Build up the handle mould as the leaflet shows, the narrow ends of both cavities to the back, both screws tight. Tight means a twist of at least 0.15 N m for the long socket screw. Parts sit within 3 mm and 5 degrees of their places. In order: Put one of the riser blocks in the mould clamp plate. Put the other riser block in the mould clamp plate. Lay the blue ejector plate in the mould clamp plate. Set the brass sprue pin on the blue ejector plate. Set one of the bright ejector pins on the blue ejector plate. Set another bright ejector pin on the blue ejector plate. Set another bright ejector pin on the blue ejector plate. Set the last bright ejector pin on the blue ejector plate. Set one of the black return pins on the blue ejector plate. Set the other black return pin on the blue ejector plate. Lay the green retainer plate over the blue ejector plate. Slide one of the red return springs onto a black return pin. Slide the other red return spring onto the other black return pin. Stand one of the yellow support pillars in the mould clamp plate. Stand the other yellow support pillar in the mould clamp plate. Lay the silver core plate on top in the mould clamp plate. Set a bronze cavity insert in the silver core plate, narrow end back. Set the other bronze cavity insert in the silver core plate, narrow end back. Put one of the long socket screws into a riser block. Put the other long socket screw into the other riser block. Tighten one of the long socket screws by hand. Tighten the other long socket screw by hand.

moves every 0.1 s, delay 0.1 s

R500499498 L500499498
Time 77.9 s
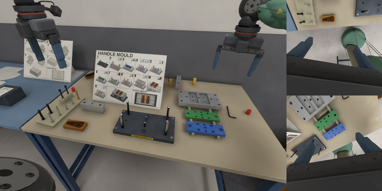C535 R584560375500600500586500449110e659523275 L423545360500600500586500449110e328495277 E530535

hold
L500499500
L499501502e499506512
L499504504500499499500e496512515
L498507506e495515517
R500498499 L498509508500499498500e494518518
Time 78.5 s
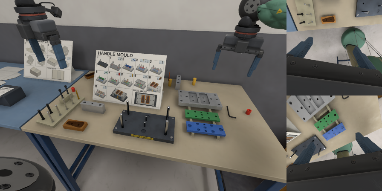C535 R583560375500600500586500449110e659523276 L423546361501600500586499450110e327498279 E530535

L498512510500499498500e494524523
L498515512499498498500e493528526
L500517514499498498500e494530529
L502518516e495532532
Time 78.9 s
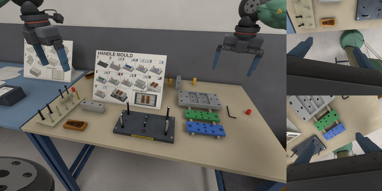C535 R583560375500600500586500449110e659523276 L422551366504600499587496452110e324507284 E530535

L504520517500499498500e497535534
L506522517499499498500e498537536
L508523518499499499500e500538538
L511524519499499499500e504539541
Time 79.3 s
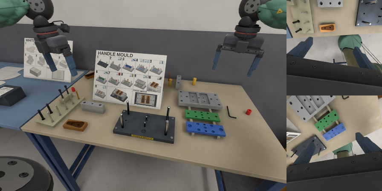C535 R584560375500600500586500449110e660523275 L423561373507600497588493453110e322520295 E530535

L515525519e506540542
L518525520e509540544
L520524519e512534542
L523524519500501501500e515534544
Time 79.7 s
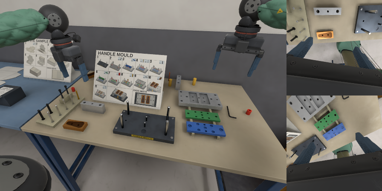C535 R584560375500600500586500449110e660523275 L429572382508600496588491454110e324535310 E530535

L525522518e518532544
L527521517500501501500e519531543
L528519515501501502500e522528541
L528517513501501502500
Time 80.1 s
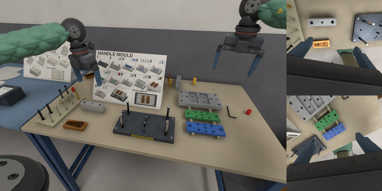C535 R584560374500600500586500449110e660523275 L438581389507600496588492453110e330548326 E530535

L527515512501501502500
Re497502505 L527512511502502502500e523518534
L525511509502502502500
L525508508502502502500
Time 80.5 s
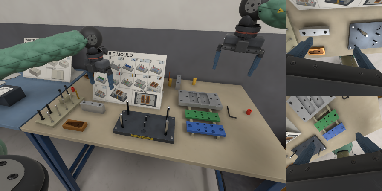C535 R583560374500600500586500449110e659523274 L450589396503600496587495452110e338556339 E530535

L522508506502501502500
L517505505e517507520
L513504503501501501500e514504516
L510501502501501501500
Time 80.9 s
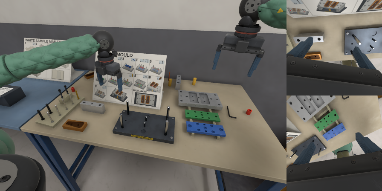C535 R583560374500600500586500449110e659523274 L459593399501600499587499450110e345559348 E530535

L507500500
hold
L501499499
hold
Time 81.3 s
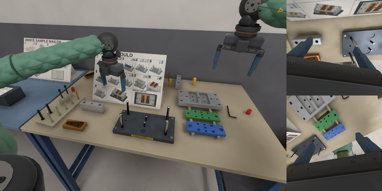C535 R583560374500600500586500449110e659523274 L462594400500600500586500449110e347560351 E530535

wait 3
L500498498
L500497497
L501496497
hold
hold
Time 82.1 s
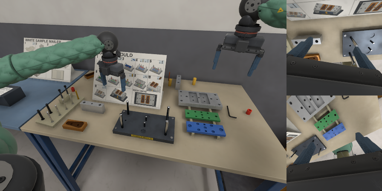C535 R583560374500600500586500449110e659523274 L462593400500600500586500449110e347560351 E530535

hold
R501498498
R501495498e497499505 L500495498e503499504
R500491498e497495505 L500491498e503494504
R500487498e497491506 L500486499e504490504
R500483498e497488506 L500482499e504487504
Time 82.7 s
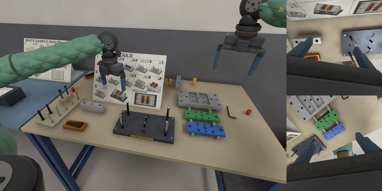C535 R583559374500600500586500449110e659523274 L462593400500600499586500449110e347560351 E530535

R501479499e497484506 L500479498e504484504
R500476499e497481506 L500476498e504481504
R500473498e497479505 L501473499e505479505
R500471498e496478505 L501470499e505479505
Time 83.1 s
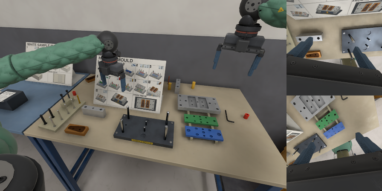C535 R583559374500600500586500449110e659523274 L462593399500600499586500449110e347560351 E530535

R501475498e497482505 L501475498e504482505
R501478498e497483506 L500478498e504482504
R500477498e497482506 L500477499e504481504
R500475499e497480506 L500475499e504480504
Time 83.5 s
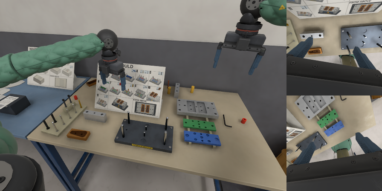C535 R583558374500600500586500449110e659523274 L462592400500600500586500449110e348560351 E530535

R500476498e497480506 L501475498e504480505
R501476498e497480505 L501475498e504479505
R501477498e497481505 L501477498e504481505
R501478498e497483506 L500478498e504483504
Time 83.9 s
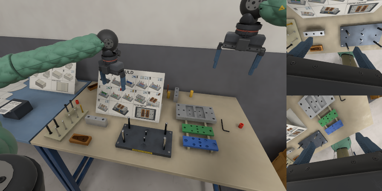C535 R583558374500600500586500449110e659522274 L462592399500600500586500449110e348560351 E530535

R500477498e497482506 L500477499e504481504
R500475499e496480506 L500475499e504479505
R500478498e496482506 L500477498e504482505
R500482498e497485506 L500481498e504485505
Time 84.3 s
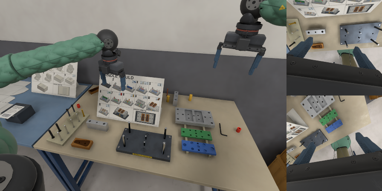C535 R583558374500600500586500449110e659522274 L462591399500600499586500449110e347560351 E530535

R501479498e497483506 L501479499e505483505
R501476498e497481506 L501476499e505481505
R500475498e497480506 L500475498e504480505
R500475498e496480506 L500475498e504479504
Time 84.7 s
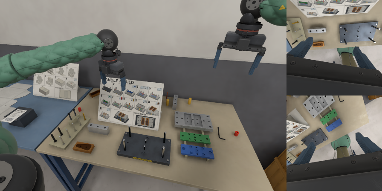C535 R583558374500600500586500449110e659522274 L462592399500600500586500449110e348560351 E530535

R500477498e496482506 L500477498e504481505
R500482498e497486506 L501481498e505485505
R501479498e497484506 L501478498e505484505
R501478498e497483506 L501478498e505483505
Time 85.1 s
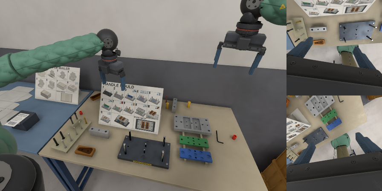C535 R583558374500600500586500449110e659522274 L462591399500600500586500449110e347560350 E530535

R501476498e496481506 L500476498e504481505
R500479498e496483506 L500479498e504483505
R500481498e496485507 L500480498e505485505
R500480498e497485507 L500480498e505484505
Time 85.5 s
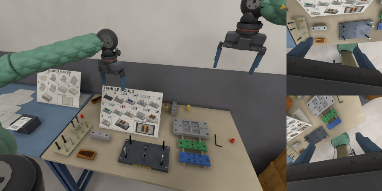C535 R583557373500600500586500449110e659522273 L462591399500600499586500449110e347559350 E530535

R500477498e497482506 L501477499e505481505
R501478498e497481506 L501477499e505481505
R501480498e497482506 L501478498e504480505
R500483498e497484506 L500483497e504482504
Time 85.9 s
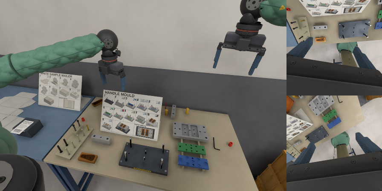C535 R583558373500600500586500449110e659523273 L462592399500600500586500449110e347560350 E530535

R500488498e497490507 L500487498e504488504
R500492498 L500492498e505496505
Le506501506
hold
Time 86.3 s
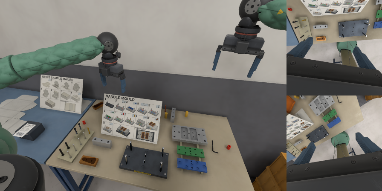C535 R583560374500600500586500449110e659524274 L462594399500600499586500449110e347560350 E530535

hold
hold
hold
B501501502
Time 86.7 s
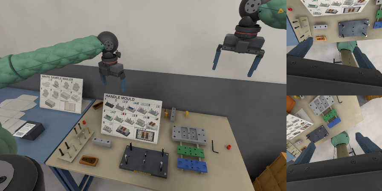C535 R583560373500600500586500449110e659523273 L462594399500600499586500449110e347560350 E530535

B505506510
B510514523
B516523536
B521530547
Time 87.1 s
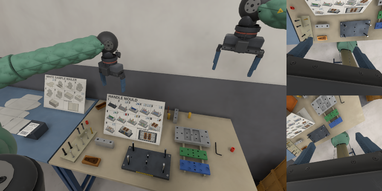C535 R583560374500600500586500449110e657524276 L461593400500600500586500449110e345560352 E530535

B525535554
B526538558
B525537557
B523532551
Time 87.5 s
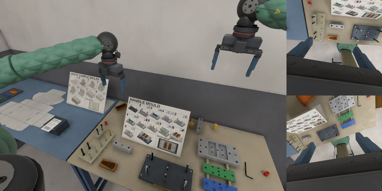C535 R582560374500600499586500449110e658523274 L461594400500600499586500449110e346560349 E530535

L503493491 B519526542
B512518528
B505510514
hold
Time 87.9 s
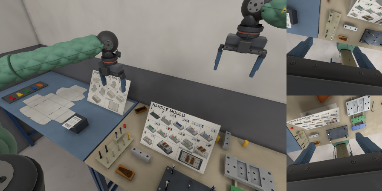C536 R584560371501600499586499449110e663523268 L463594397500600499586499449110e349560346 E530535

hold
hold
hold
hold
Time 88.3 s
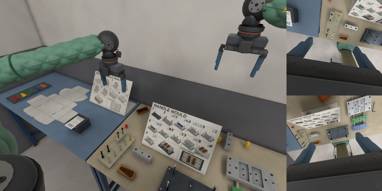C535 R584559373500600500586500449110e660523274 L462592398500600500586500449110e347560351 E530535

hold
hold
hold
hold
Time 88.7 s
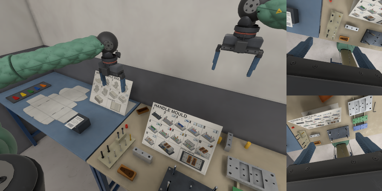C535 R583560374500600499586499449110e660523273 L462594399500600499586499449110e348560349 E530535

R502498495 L502497496 E493504
E471519
E438540
E405561
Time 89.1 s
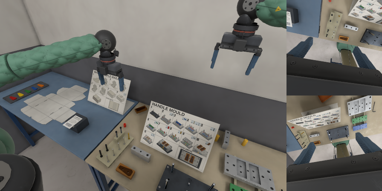C536 R579559376500600500588500452110e658523279 L457593398500600500588500452110e343560346 E528536

R499499500 E385573
E384574
E401563
E436541
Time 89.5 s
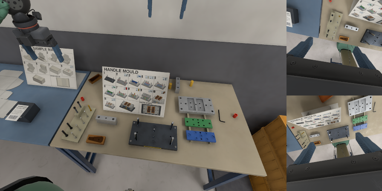C552 R510554400500600500600500493110e622517344 L390588369500600499600500493110e309554274 E504551

hold
hold
hold
L500499499
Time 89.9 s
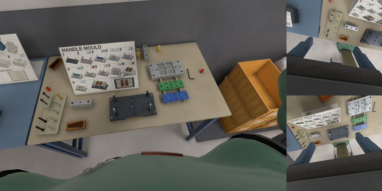C560 R473551401500600500599500515110e595515370 L362585344500600500599500514110e303552234 E491559

hold
hold
R505507503500500500465 L507506499500495500460
R509517508 L512516499500489500460
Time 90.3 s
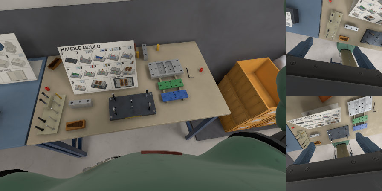C560 R472551400500600500599500515110e594515371 L361585344500600500599500515110e304551233 E491560

R513531516 L517526500500485500460
R516541522 L520531501500482500460
R517547525500501500500 L522534501500480501474
R517547525e504526503 L521534501500480501500
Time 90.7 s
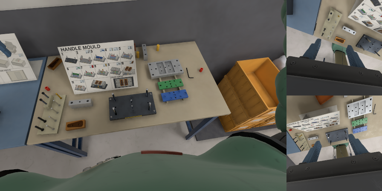C560 R476564407501600499599500515075e597522372 L367595345501600499594500534059e304554236 E491560

R518547525e502524503 L520534500500480500500
R517546523 L520533499501480500500
R517546523501501501500 L521533499501480500500
R517546524 L521533500500480500500
